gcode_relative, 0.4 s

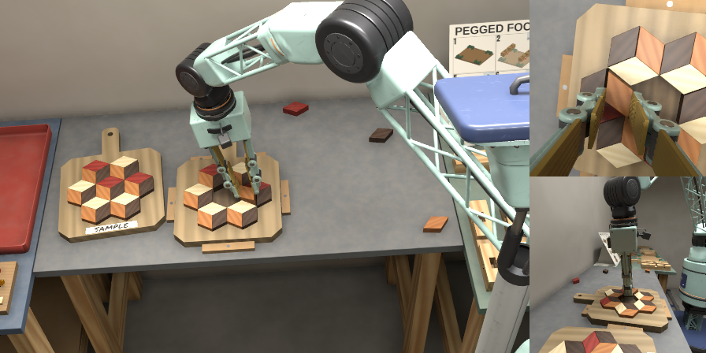R 573 622 859, -10 -17 -98, -1 98 -17, 33. Base. Camera -634 521 2285, 65 3 -76, -3 -100 -6

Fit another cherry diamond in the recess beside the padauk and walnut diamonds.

G91 G1 X-1.1 Y-0.9 Z-3.8 A-0.1 B0.1 C0.2 S24.4
